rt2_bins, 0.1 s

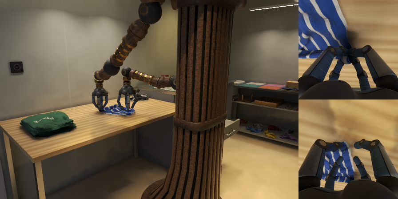R 532 47 882, 0 0 -100, 53 85 0, 57, tips 0 -38 179, 38 0 179, 0 39 179, -38 0 179. L 791 136 844, 0 0 -100, -72 70 0, 2, tips 0 11 175, 9 2 173, 2 -10 174, -10 3 174. Base. Camera -752 1102 1319, 68 -70 -22, -71 -70 0

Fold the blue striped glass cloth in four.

0 132 124 124 128 128 136 181 128 128 128 128 128 128 128 128 128 128 128 128 128 128 128 128 128 128 255 128 128 128 128 128 128 128 128 128 128 128 128 128 128 128
